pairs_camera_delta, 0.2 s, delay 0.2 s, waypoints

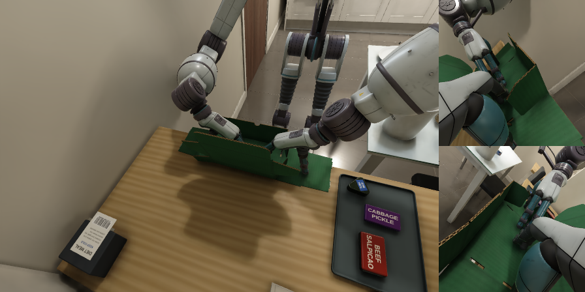R 27 23 790, 4 77 64, 91 23 -34, 119, tips 21 -14 150, 30 132 153, 6 131 154. L 218 62 725, 2 75 66, 93 23 -28, 119, tips 21 14 152, 30 -129 154, 6 -130 155. Base. Camera 1500, -13 -60 -79

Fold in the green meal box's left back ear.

R: position x=+3 y=+9 z=+11 rotation rx=-0.2 ry=+1.0 rz=-1.3 grip=-9 thumb thumb_x=+6 thumb_y=+5 thumb_z=+1 index index_x=+0 index_y=+4 index_z=-3 middle middle_x=+0 middle_y=+1 middle_z=+0 | L: position x=+1 y=+13 z=+16 rotation rx=+0.0 ry=-0.1 rz=-0.1 thumb thumb_x=+0 thumb_y=+0 thumb_z=+0 index index_x=+1 index_y=-1 index_z=+0 middle middle_x=+0 middle_y=+0 middle_z=+0 | base forward=+0 left=+0 turn_left=+0.0
